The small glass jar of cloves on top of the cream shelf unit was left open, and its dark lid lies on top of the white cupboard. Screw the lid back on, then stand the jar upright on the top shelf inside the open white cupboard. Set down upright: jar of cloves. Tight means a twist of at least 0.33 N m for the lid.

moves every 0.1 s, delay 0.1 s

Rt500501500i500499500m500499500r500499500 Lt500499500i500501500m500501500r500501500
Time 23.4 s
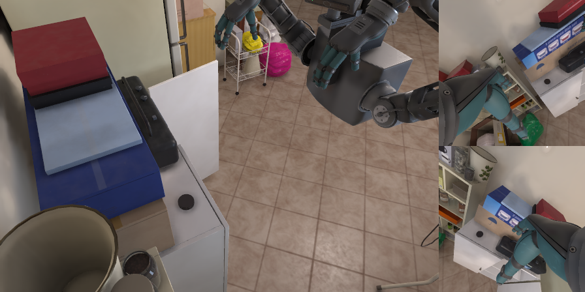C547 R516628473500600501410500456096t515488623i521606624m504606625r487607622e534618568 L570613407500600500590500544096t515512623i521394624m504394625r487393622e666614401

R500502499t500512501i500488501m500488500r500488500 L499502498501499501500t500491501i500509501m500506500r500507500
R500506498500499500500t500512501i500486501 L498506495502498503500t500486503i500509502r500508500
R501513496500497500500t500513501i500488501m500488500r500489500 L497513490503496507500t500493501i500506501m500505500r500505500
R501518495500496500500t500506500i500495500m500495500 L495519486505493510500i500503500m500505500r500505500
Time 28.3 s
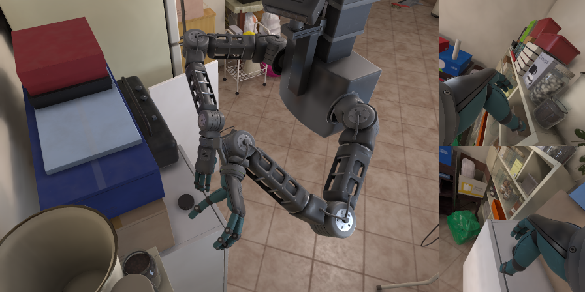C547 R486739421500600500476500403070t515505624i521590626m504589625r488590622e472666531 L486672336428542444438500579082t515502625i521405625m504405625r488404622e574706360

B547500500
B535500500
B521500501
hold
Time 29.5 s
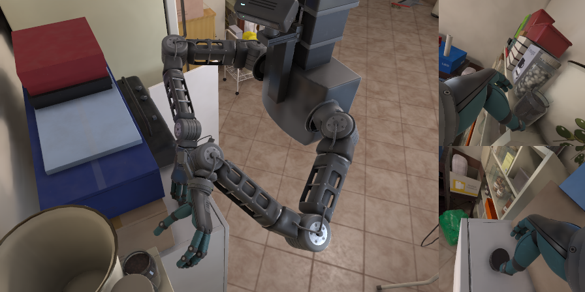C547 R472740414500600500476500403068t515505624i521589626m504589625r488589622e458666524 L472672328430542443437500577080t515501625i521406625m504405625r488405622e560706354

R496527502 L480506485500491500500t500494500i500504500m500503500r500501500
R497527502 L479505483500493500500t500501500i500499500m499500500
R498523501 L481505483500495500500i500499500m500499500
R499520500 L484504483
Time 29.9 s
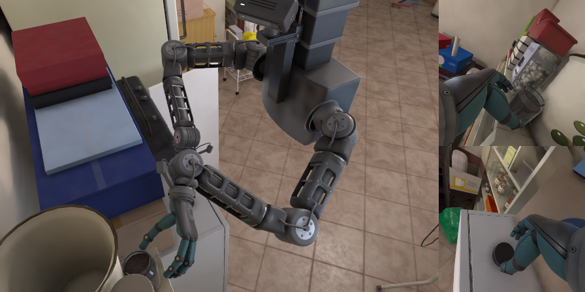C547 R471751415500600500476500403067t515506624i521588626m504588625r488588622e457672523 L463675321437542435428500570077t515499625i521407625m504407625r488406622e551703358

R499520500 L484504484e492492502
R500518500 L486503485e494493501
R500515500 L488502488
R500509501 L493502493
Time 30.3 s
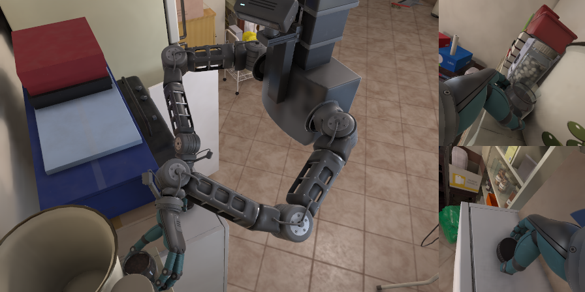C547 R470758415500600500476500403067t515506624i521588626m504588625r488588622e457677522 L457676315437542435428500569078t515500625i521406625m504406625r488406622e547701359

hold
hold
Rt500505500i500495500m500494500r500494500 Lt500496500i500506500m500506500r500506500
Rt500511500i500489500m500488500r500488500 Lt500490500i500512500m500512500r500512500
Rt500511500i500489500m500488500r500488500 Lt500490500i500512500m500512500r500512500
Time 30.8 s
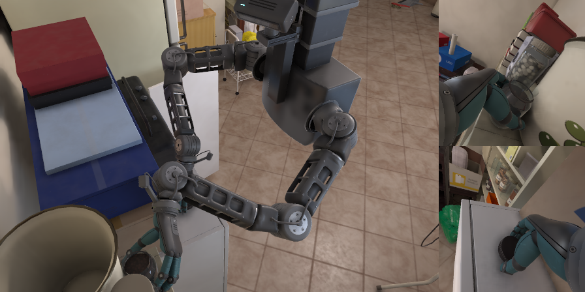C547 R470759415500600500476500403065t515507624i521587626m504587625r488587622e457677522 L457676314437542435428500569076t515499625i521408625m504407625r488407622e547701359

Rt500499500m500495500r500488500 Lt500499500i500511500m500512500r500512500
Rt501515498i500494499m500498499r500499500 Lt500493500i500502500m500501500r500501500
Rt502533494i499487498m500494498 Lt501474498i500508499m500502499r500502500
Rt504545488i499480496m500490497 Lt502456493i499515498m500505498r500503499
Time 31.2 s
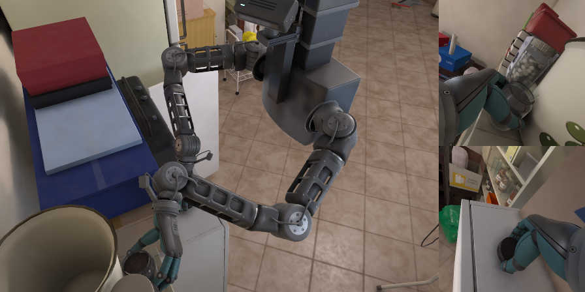C547 R470759415500600500476500403056t515509624i521579626m504580626r488573622e457677522 L457676314437542435428500569065t515499624i521418626m504418626r487417622e547701359

Rt503540489i499477496m501487497 Lt503455491i499520497m500510498
Rt503541488i499473494m501483496r500498500 Lt502456490i499525496m500514497
Rt503540488 Lm500515497r501507500
hold
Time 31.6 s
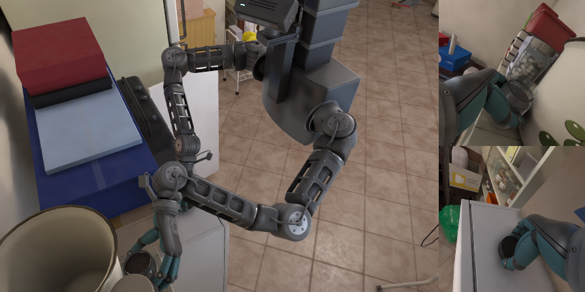C547 R470759415500600500476500403053t515514624i521581625m503582625r488575622e457677522 L457676314437542435428500569062t516493624i520416625m503415625r487415621e547701359

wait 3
R500495499 L501493501
R500489500 L503486503500501500500
R500482501 L509482509500503500500
R500477502500501500500 L516484516500505500500
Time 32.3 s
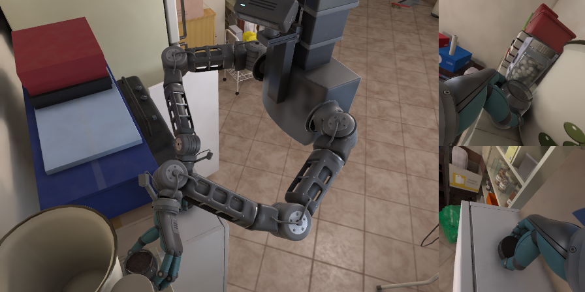C547 R471757415500600500476500403053t515514625i521581625m503582625r488575622e457676522 L457674315437542435428500570062t515493624i520416625m503415625r487415622e547700359

R500474505500502500500 L525489525500508500500
R500474508500503500500 L531492533500511500500e529511487
R500475512500504500500 L532496540500514500500t501457491i500525496m501514498e531512488
R501477516500504500500 L528500546500514500500e526513492
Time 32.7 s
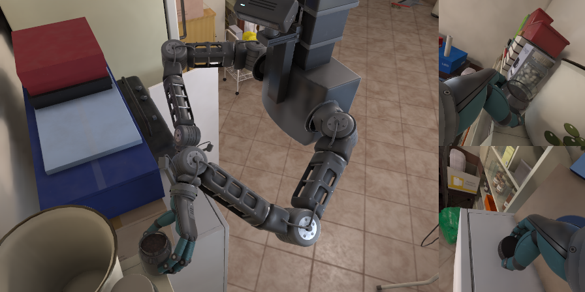C547 R471746417500600500473500404053t515514625i521581625m503582625r488575622e457669527 L468670326429542443438500578062t515493624i520416625m503415625r487415622e558704354

R500477522500506500500 L521505550500514500500e519514497
R500475527500507500500 L514509552500514500500e511513501
R500473530500508500500 L509511553501513500500
R500472533500509500500 L505513555500513500500e491531520
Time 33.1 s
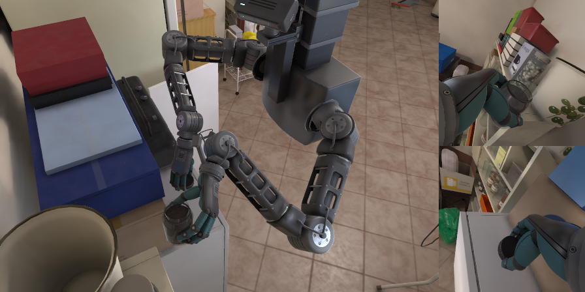C547 R471737427500600500465499406053t515514625i521581625m503582625r488575622e458664538 L476672346419542458454500589062t514493624i521416625m503415625r487414622e563710354

R500471534500509500500 L503513555500513500500e483546536
R501472535501509500500 L503515554500513500500e482548543
R501472534501509500500 L504513552501513500500e487539539
R501472533500510499500 L504513552500513500500e491530534
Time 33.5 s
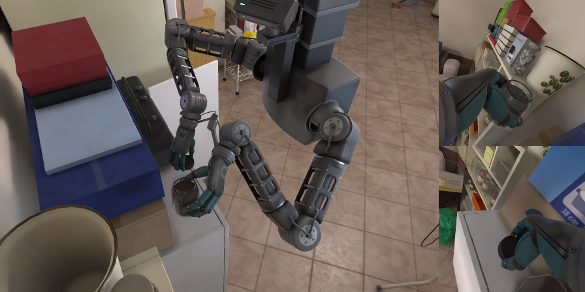C547 R471727439500600499455499411053t515514625i521581625m503582625r488575622e460660549 L477677366414542471469500595062t514493624i521416625m503415625r487414622e559723365

R500471532500509499500 L504513553500512500500e493524530
R500473531501509500500 L504514553500512499500e495520526
R500477527501507500500t502541487m502483496 L504512548500512499500e496515522
R501481522500506500500 L503510541500510500500e498515523
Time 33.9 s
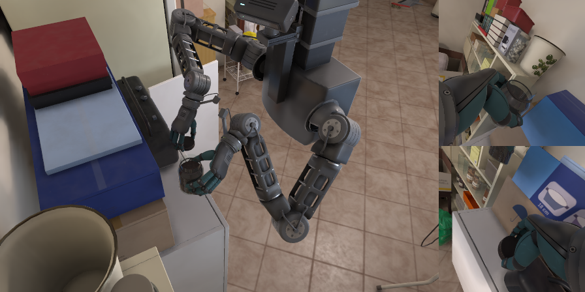C547 R471715452500600500444500417053t515514625i521581625m503582625r488575622e465656562 L479683388410542487485500599062t514493624i521416625m503415625r487414622e556734377

R500486516500504500500 L502507531500508500500t504457490m501515497r500506499e499516526
R500490511500503500500 L501505522500506500500e499515526
R500495506 L501502511e499509516
L500500504
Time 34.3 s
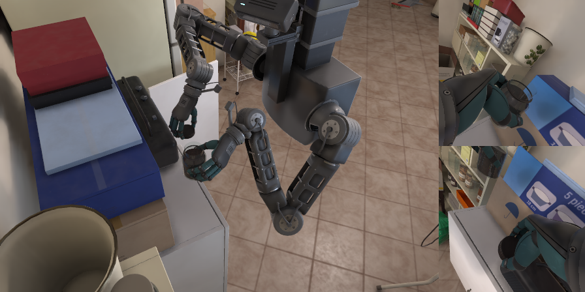C547 R471709460500600499438500422053t514514624i522581625m504582625r488575622e469655570 L480686402409542498498500600062t514493624i521416625m504415625r487414621e556741388

hold
hold
hold
B499500498
B496500492
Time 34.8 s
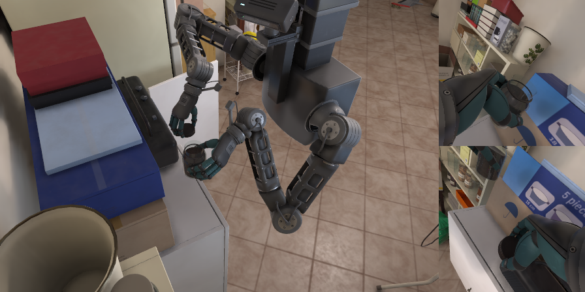C547 R471709460500600500438500422053t514514624i522581625m504582625r488575622e469655570 L480686403409542498498500600062t514493624i521416625m504415625r487414621e555741389

B493500482
B489500472
B485500462
B482499453
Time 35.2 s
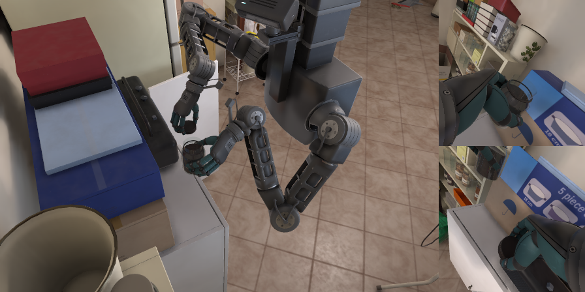C547 R473709467500600500434500425053t514514624i522581625m504582625r488575622e479655579 L479686410409542503503500600062t514493624i521416625m504415625r487414621e553741392

B479498445
B476498438
Rt504541487 B474497431
B472494425
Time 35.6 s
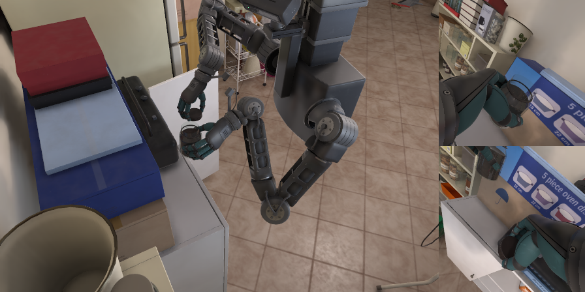C547 R480709487500600499423500437053t514514624i522581625m504582625r488575622e504655599 L476686430411542517519500598062t514493624i521416625m504415625r487414621e546741401

B472492419
B471491416
B471490413
B472488412
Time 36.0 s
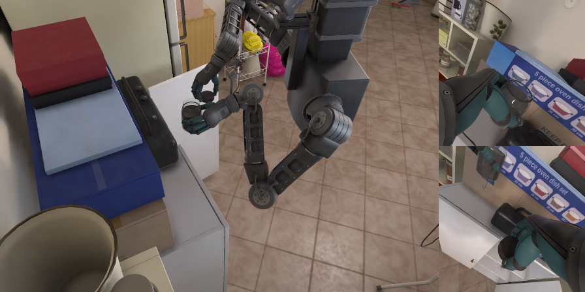C547 R491709513500600499412500453053t515514624i522581625m504582625r488575622e533655615 L476686457416542534538500593062t514493624i521416625m504415625r487414621e539741414

B475487412
B477486413
B479486415
B481485417
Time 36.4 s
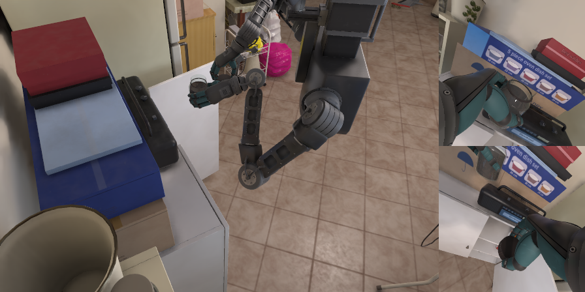C547 R512709546500600500402500479053t515514624i522581625m504582625r488575622e585655634 L483686496429542556562500579062t514493624i521416625m504415625r487414621e531741440

B484486421
B487487427
Lt505457490r501507500 B490488434
L500499499 B492489441
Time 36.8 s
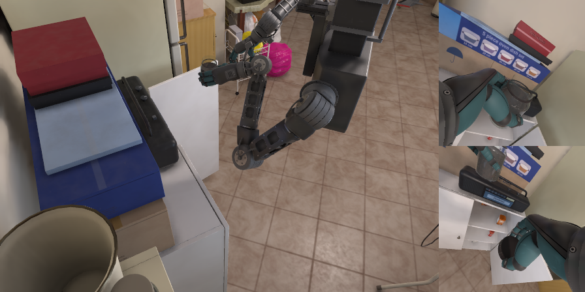C547 R532709569500600500400500500053t515514624i522581625m504582625r488575622e621655640 L493686527442542570577500564062t514493624i521416625m504415625r487414621e528741461

B493491448
B495493457
B497495466
B498496476
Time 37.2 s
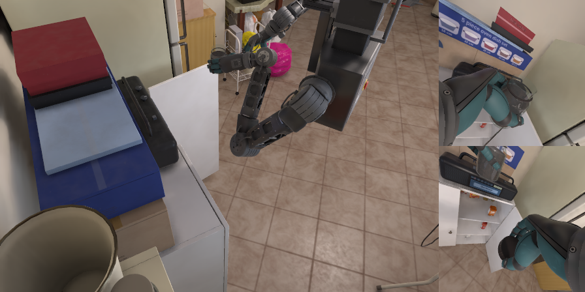C547 R545709581500600500401500513053t515514624i522581625m504582625r488575622e638655640 L501686544452542577585500553062t516493624i521416625m504415625r487414622e527741472

Rt505541487i498474494 B498498486
hold
hold
Lt502457490
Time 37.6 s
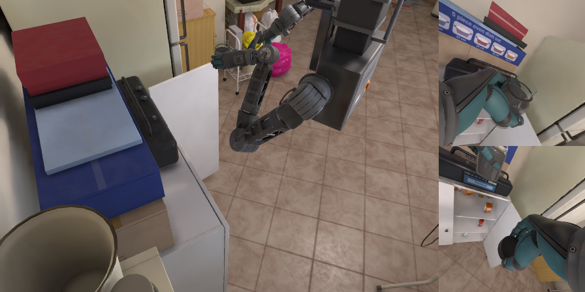C547 R550709584500600500402500518053t516514624i521581625m504582625r488575622e646655639 L504686550455542579587500549062t516493624i521416625m504415625r487415622e527741477

hold
hold
R500501500 L500500500
R500504500e500504500 L500503500e500504501
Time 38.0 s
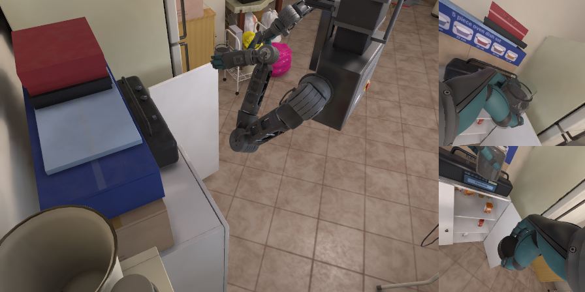C547 R550709584500600500402500518053t517514624i521581625m504582625r488575622e646655639 L504686549455542579587500549062t516493624i521416625m504415625r487414622e527741476

R500509500t502541487e500509500 L500508500e499509501
R500515500e500516500 L500514500e499515501
R500520500e500520500 L500519500e500519500
R500525500e500523500 L500524500e501523497
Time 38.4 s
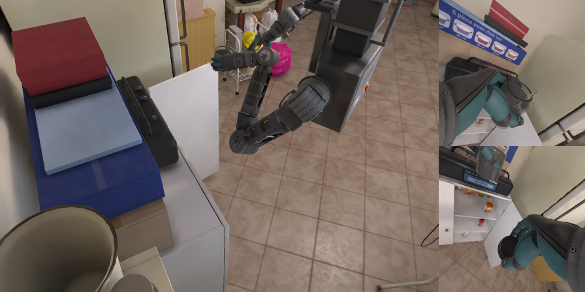C547 R550713584500600500402500518053t516514624i521581625m504582625r488575622e646661639 L504691549455542579587500549062t516493624i521416625m504415625r487414622e527746476

R500526500e499523500 L500526499e502524497
R499525500e499524500 L500524499e501524498
R499523500e500523500 L500522500e500523500
R500522500e500522500 L500521500e499522501
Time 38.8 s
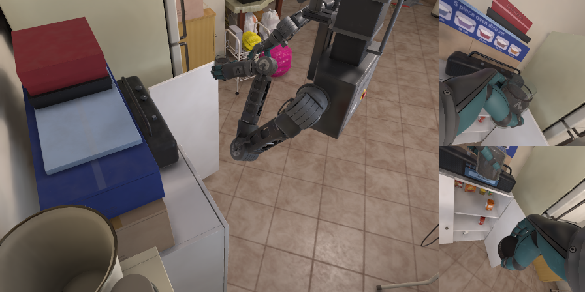C547 R550723584500600500402500518053t516514624i521581625m504582625r488575622e645668639 L504700549455542579587500549062t515493624i521416625m504415625r487414622e527754475

R500522500t501541488e500522500 L499521500e500522501
R500521500e500522500 L500520500t501457490e499521501
R499520501e500521500 L500519500e499520502
R500521501e500521500 L500520500e499521501
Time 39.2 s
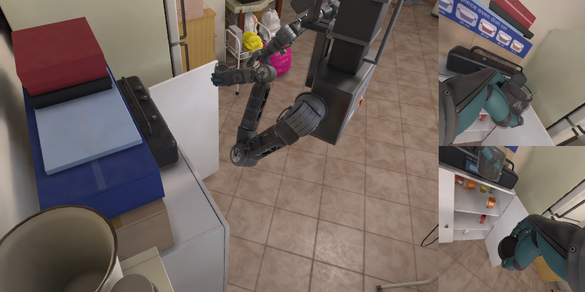C547 R550732584500600500402500518053t515514624i521581625m504582625r488575622e645677639 L504709549455542579587500549062t515493624i521416625m504415625r487414622e527763475

R500521500r500493498e500522500 L500520500e500522501
R500522500e500522500 L500521500e500522500
R499521500r500495499e500521500 L500520500e499521501
R500521500t503542487r501498500e500521500 L499521500e499521501
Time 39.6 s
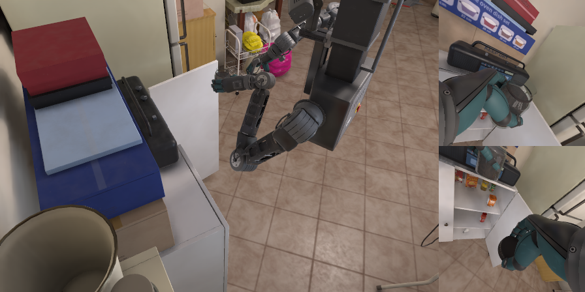C547 R550741584500600500402500518053t515513624i521581625m504582625r487573621e645688639 L504719549455542579587500549062t514493624i521416625m504415625r487414622e527774475

R500521500e500522500 L500520499e499521501
R500521500e500521500 L500520499e499521501
R500521500e500521500 L500520500e499521501
R500520500e500521500 L500520500e500521502
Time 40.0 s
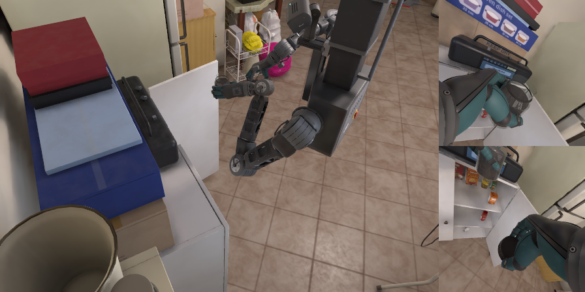C547 R550750584500600500402500518053t515513624i521581625m504582625r488573622e645696639 L504727549455542579587500549062t514493624i521416625m504415625r487414622e527782475

R500521500e500522500 L500521500e500521501
R499522500e500522500 L500521500e500522501
R499520500e500521500 L500518500t504457490r501507499e498520503
R499514500e501518499 L500513500e497517507
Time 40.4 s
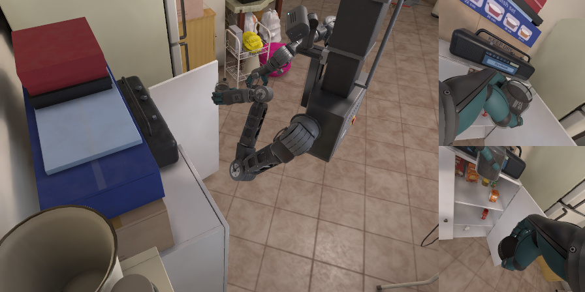C547 R550759584500600500402500518053t515513624i521581625m504582625r488573622e645705639 L504736549455542579587500549062t514493624i521416625m504415625r487414622e527791475

R500507501e501511499 L500506500e497510505
L499502500e499504502
hold
hold
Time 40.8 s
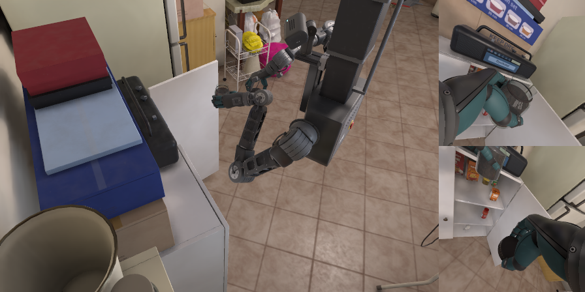C547 R550761584500600500402500518053t515513624i521581625m504582625r488573622e646708639 L504738549455542579587500549062t515493624i521416625m504415625r487414622e527793477

hold
hold
L501506502
L501513504e513511494
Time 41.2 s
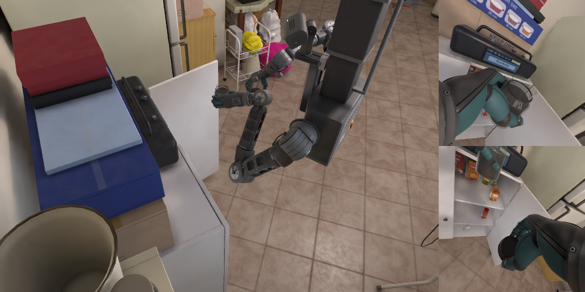C547 R550761584500600500402500518053t515513624i521581625m504582625r488573622e646708639 L504739549455542579587500549062t515493624i521416625m504415625r487414622e527793476

L502523507499501500500e523518490
R499500499 L503530509499502499500e523519483
R493499496 L503540511499502499500e519516474
R486496493 L503546513499502500500e516513470
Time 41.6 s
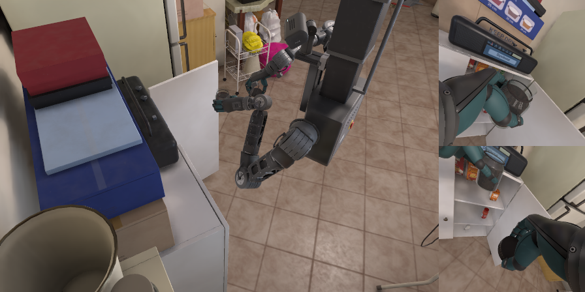C547 R549761584500600500402500518053t515513624i521581625m504582625r488573622e644707639 L505751553457543580588500547062t515493624i521416625m504415625r487414622e535800469

R476493488 L503549514499503500500e515511470
R467491483 L504549514499503499500e514508473
R458489478 L504548514499502499500e513506477
R453487476 L503547513499502499500e511505481
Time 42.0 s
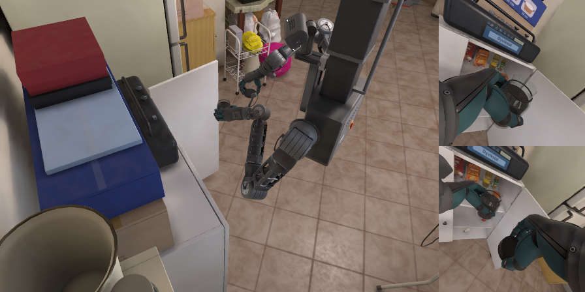C547 R537758578500600500402500518053t515513624i521581625m504582625r488573622e630703635 L507771559460544580590500544062t515493624i521416625m504415625r487414622e541804458

R451489475 L503543512e509504485
R451494475 L503537510499502499500e507503489
R454503476 L502527508e505501493
R459512479 L501518506500501500500e503501495
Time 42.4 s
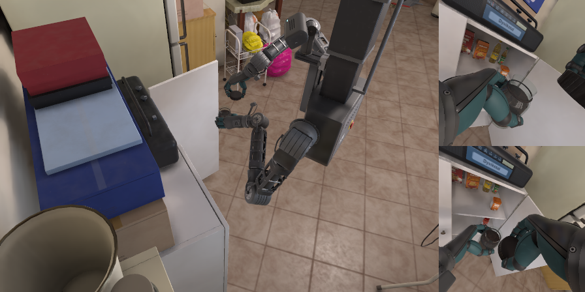C547 R517755568500600500402500518053t515513624i521581625m504582625r488573622e609699626 L508787563462546581591500542062t515493624i521416625m504415625r487414622e544805454

R469519485 L500508503500501500500
R479522490
R490522496500501500500 L500499500
R496519499
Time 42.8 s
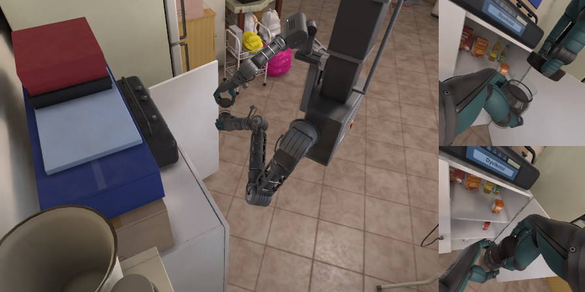C547 R508764563500600500402500518053t515513624i521581625m504582625r488573622e599703621 L508789564463545581591500541062t515493624i521416625m504415625r487414622e544805453

R499512500
hold
hold
hold
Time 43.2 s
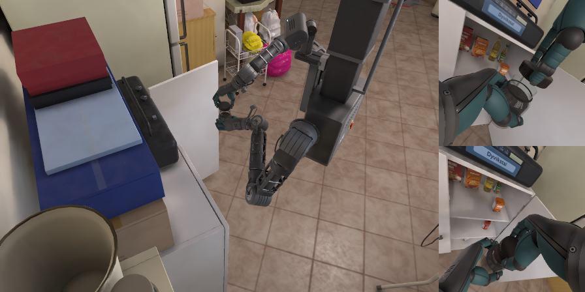C547 R508767563500600500402500518053t515513624i521581625m504582625r488573622e599704621 L508789564463545581591500541062t515493624i521416625m504415625r487414622e544805453

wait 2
R500501499
R501502498
R502504497
R502505497
R501506498
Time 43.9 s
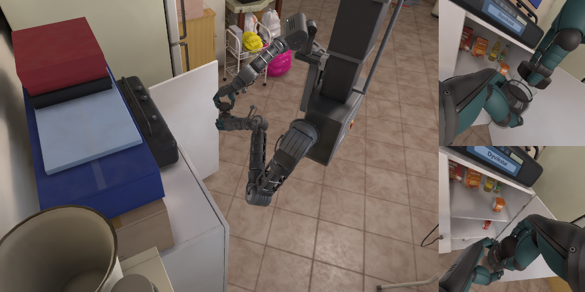C547 R508768562500600500402500518053t515513624i521581625m504582625r488573622e598704621 L508789564463545581591500541062t515493624i521416625m504415625r487414622e544805453

R500506499
R499506500
R499505500
R499503500
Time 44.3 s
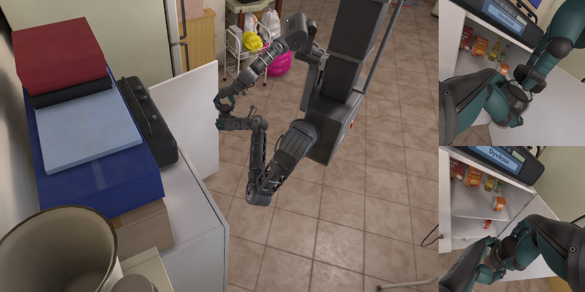C547 R509770561500600500402500518053t515513624i521581625m504582625r488573622e598705621 L508789564463545581591500541062t515493624i521416625m504415625r487414622e544805453

R500502500
R500503501
R500503501
R500503500
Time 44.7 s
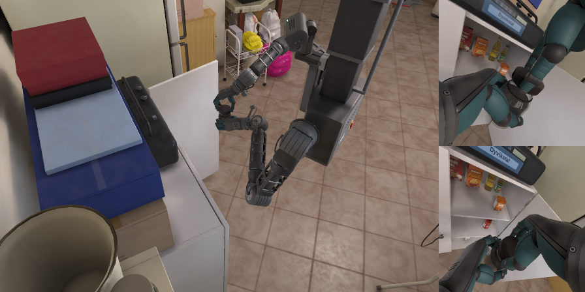C547 R508771561500600500402500518053t515513624i521581625m504582625r488573622e598706621 L508789564463545581591500541062t515493624i521416625m504415625r487414622e544805453

R500504500
R500505500
R500505500
R499505500
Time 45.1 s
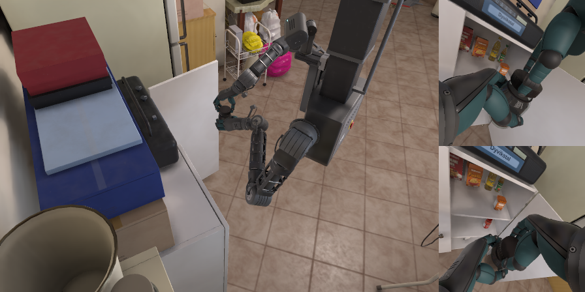C547 R509773562500600500402500518053t515513624i521581625m504582625r488573622e597706621 L508789564463545581591500541062t515493624i521416625m504415625r487414622e544805453

R499505500
R500504500
R500503500
hold
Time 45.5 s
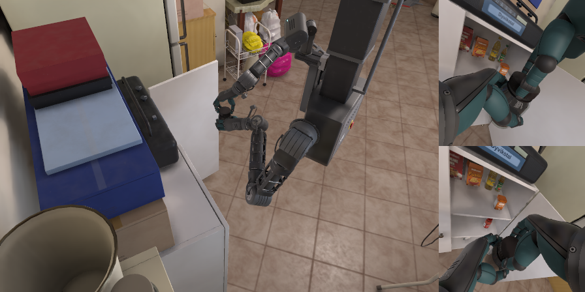C547 R508774561500600500402500518053t515513624i521581625m504582625r488573622e597707621 L508790564463546581591500541062t514493624i521416625m504415625r487414622e544805453

hold
hold
R500502500500506500500
R500502500500516500500
R499502500500529500500
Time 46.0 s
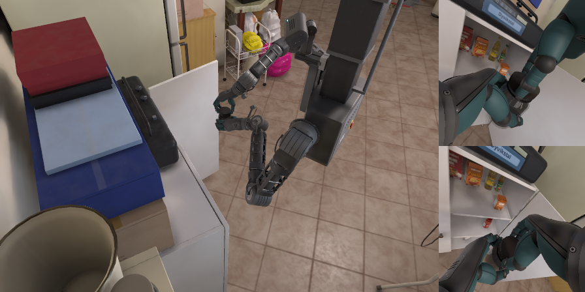C547 R508775561500600500403500523053t515513624i521581625m504582625r488573622e596707620 L508790564463546581591500541062t514493624i520416625m504415625r487414621e544805453

R499501500500541500500
R499501500500547500500 Lt506457490r500507499
R499502501500549499500
R499502501500549499500
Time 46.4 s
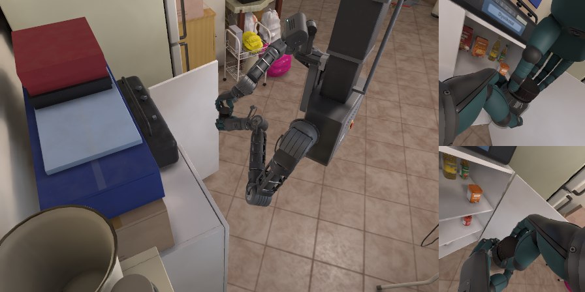C547 R508774562500600499429500571053t514513624i521581625m504582625r488573622e586706609 L508789564463545581591500541062t514493624i520416625m504415625r487414621e544805453

R499501501501549499500
R500501500501549500500
R500502500501549500500
R500502501500549500500
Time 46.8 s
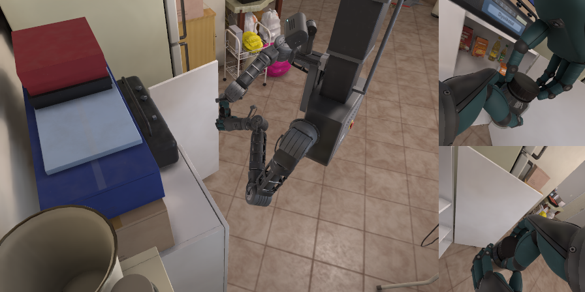C547 R508774562500600500489500599053t515513624i521581625m504582625r488573622e576709596 L508789564463545581591500541062t514493624i520416625m504415625r487414621e544805453

R500501501500549499500
R500501501500549499500
R501501501500549500500
R501502501500549500500t505542487i498474495r500498500
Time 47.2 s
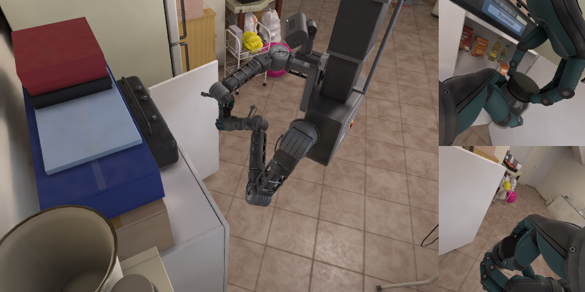C547 R508775562500600500553500585053t515513624i521581625m504582625r488573622e570715586 L508789564463545581591500541062t514493624i520416625m503415625r487414621e544805453

R501501501500549500500
R500500500500548500500
R500500500500548500500
R500501500500548500500r500499500
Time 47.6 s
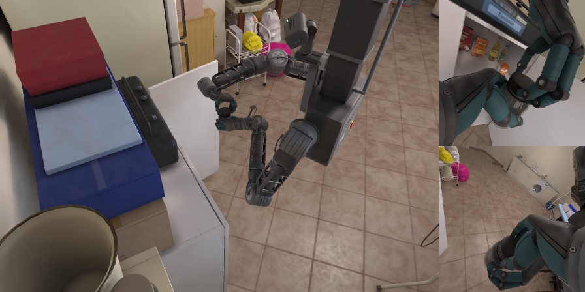C547 R508775563500600500591500542053t516513624i520581625m504582625r487573622e569713579 L508790564463545581591500541062t514493624i520416625m503415625r487414621e544805453

R500501500499549500500
R501501501499549500500
R501501501499549500500
R501502500500549500500
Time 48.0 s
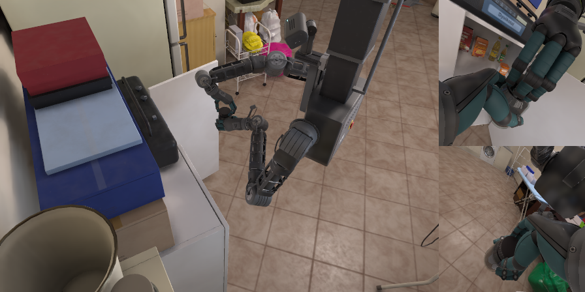C547 R509775563500600500595500469053t516513624i520581625m504582625r487574622e570716585 L508789564463545581591500541062t515492624i520416625m503415625r487414621e544805453

R501501500500549500500
R500500500499549500500
R500500499499549500500
R500501499499547500500
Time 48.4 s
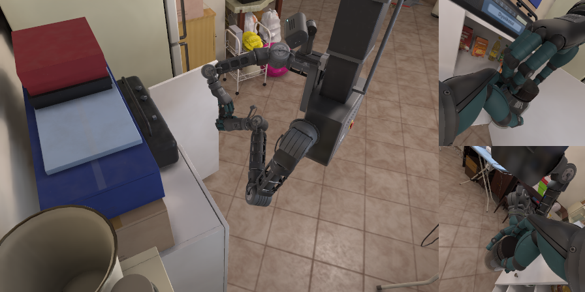C547 R509775563500600501555501417053t516513624i520581625m504582625r487574622e579712602 L508789564463545581591500541062t515492624i520416625m503415625r487414621e544805453

R501501499499545500500t502542487r500500499
R501501499499539500500
R500500499499534500500r500497499
R499500499499527501500
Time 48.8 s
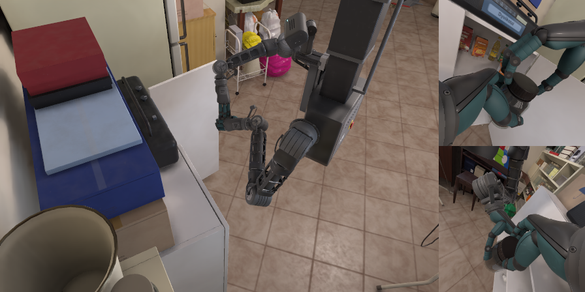C547 R509775562501600501501501400053t511513624i521580625m505582625r487575621e589706614 L508789564464545581591500541061t515492624i520416625m503415625r487414621e544805453

R499501500499522501500t510542488i499476495r500495500
R499501500499516500500 Lt503458491
R499501500500510500500t514543487m500484496
R498501500500506500500
